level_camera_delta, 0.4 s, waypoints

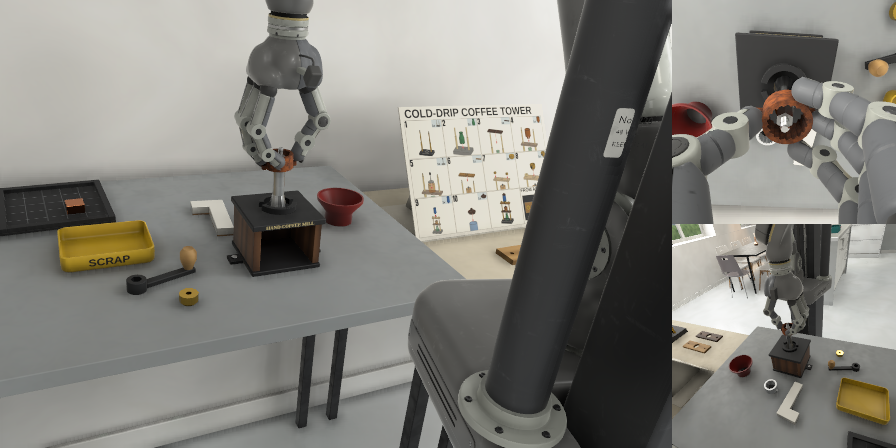R -60 300 890, 0 100 0, -90 0 -43, 39, tips 0 -30 175, 30 15 175, 0 33 179, -30 15 175. Camera 491, 4 43 90, 100 -9 0

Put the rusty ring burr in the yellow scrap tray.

R500457499500500500485t500502500i500506502m500487497r500505502
